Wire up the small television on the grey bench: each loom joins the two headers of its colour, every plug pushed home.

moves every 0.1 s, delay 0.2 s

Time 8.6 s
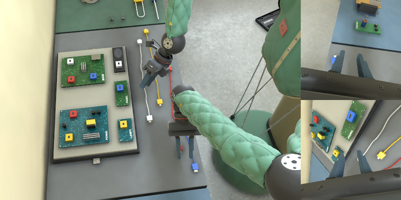C555 R495753449452586481558547567032e549603530 L532761374504564424400500495032e582665319

R523517547520526492500e470530513
R525513549521526493500e466537520
R526506549522525494500e467538519
R529500548524525495500e469539517
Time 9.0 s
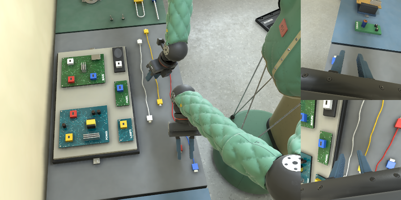C555 R504762469463590523585522549032e540612533 L532761373504564424400500495032e582665318

R531493544524523496500e471540515
R531488539524521497500e473540515
R527485533522517498500e477536512
R520486524517512498500e487523501
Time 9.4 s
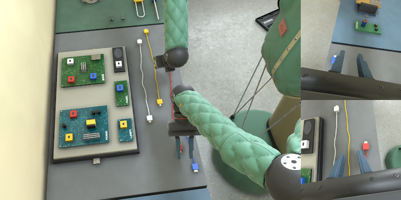C555 R514761486481579558597505524032e532623540 L532761373504564424400500495032e582665318

R512490514511507499500
R505494506505503500500
R502497502
hold
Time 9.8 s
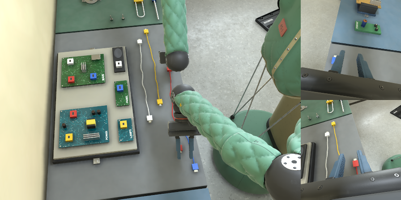C555 R521756494493565576600500510032e527631543 L532761373504564424400500495032e582665318

hold
hold
L501498502
R501499502 L502497502
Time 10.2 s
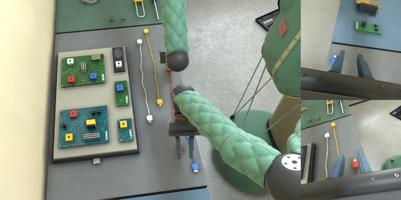C555 R521756495493564576600500509032e527631542 L532761373504564424400500495032e582665318

hold
hold
R501510501
R501522501500501500500
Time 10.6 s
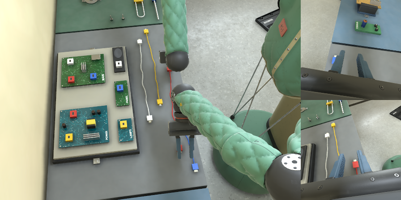C555 R521756495493564576600500509032e527631542 L532761374504564424400500495032e582665318

R501528501e484531493
R501530501e479542503
R501530501500501501500e480543503
R501529502e486533496
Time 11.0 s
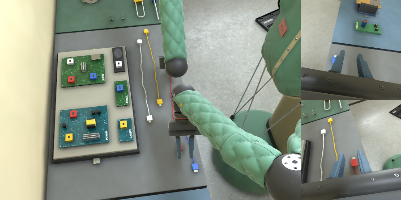C555 R521766495494564577600500508032e523637541 L532761373504564424400500495032e582665318

R502522501e491522492
R502516500e493517493
R501511500e495513494
R501508501
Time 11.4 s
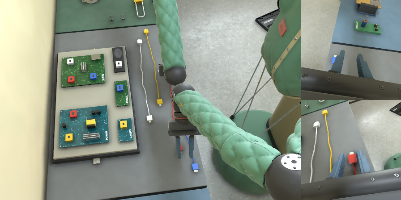C555 R522778495494564577600500507032e517651540 L532761374504564424400500495032e582665318

hold
R501500501
R501499501
hold
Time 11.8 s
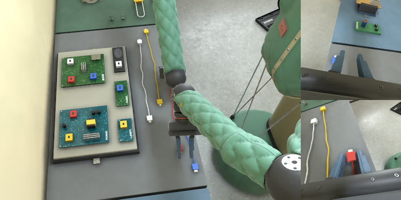C555 R522781495494564577600500507032e516653539 L532761374504564424400500495032e582665318

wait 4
R501498501
hold
hold
hold
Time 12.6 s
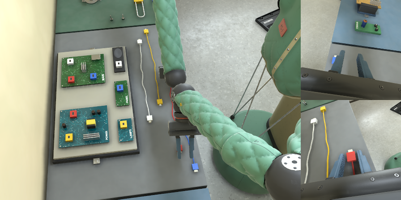C555 R522780495494564577600500508032e516653539 L532761374504564424400500495032e582665318

R501499501500500500468
hold
hold
hold
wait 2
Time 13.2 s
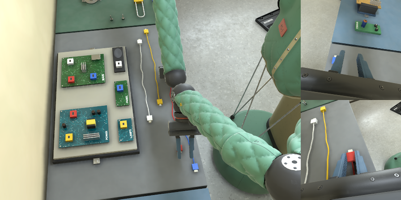C555 R522780495494564577600500508021e516653539 L532761374504564424400500495032e582665318

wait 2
R501498500494500500500e496511521 L500504512
R501497499487500499500e495519545 L498511524
R500497501482500499500 L496517536
R500497501478500499500e501520563 L496519541e461514533
R501495498476500499500e504528571 L498517534
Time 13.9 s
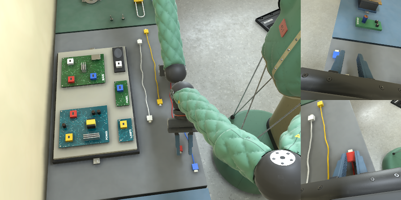C555 R522780494495573568600500507021e515656549 L531765380504564424400500495032e577666322

R502494497475500499500e509525567 L499513525
R502494496477500499500e512518558 L500506513
R502493496479500499500e513516551
R501494497482500499500e513514543
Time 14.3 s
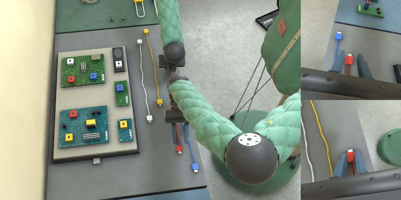C555 R522778493497594534600501508021e519665584 L529772394504564423400500495032e563671334

R501496498486500499500e510513531 L501499500
R501498499492500499500e505510517
hold
hold
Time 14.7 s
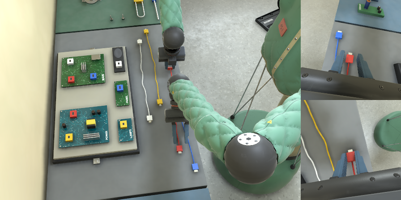C555 R522776492499599514600500507021e524668598 L529772394504564424400500495032e563671334

hold
hold
R501498501
L502498500
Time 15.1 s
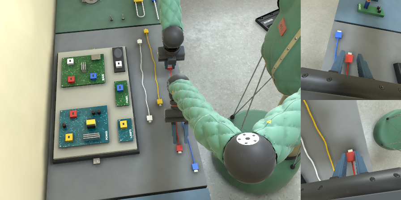C555 R522777492499599514600500507021e524668599 L529772394504564424400500495032e563671334

L502498499
hold
hold
hold
L500511499
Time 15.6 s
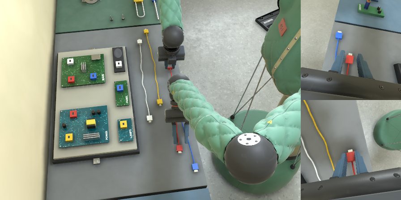C555 R522776492499599514600500507021e524668599 L530772393504564424400500495032e563671333

L499523498
L500522498500499500500
L501513500
L501505501500500501500
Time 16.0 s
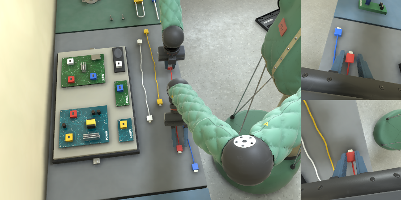C555 R522776492499599514600500507021e524668599 L529779393505564424400500494032e562676334

hold
hold
L501499500
hold
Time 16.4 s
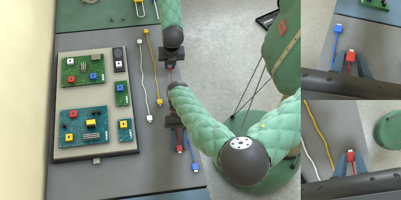C555 R522776492499599514600500507021e524668599 L529781393504564424400500494032e561677334

L500500500
hold
hold
hold
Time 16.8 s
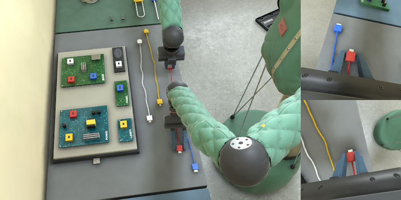C555 R522776492499599514600500507021e524668599 L529781392504564424400500494032e561677334

L501498500500500500468
hold
hold
L501499501
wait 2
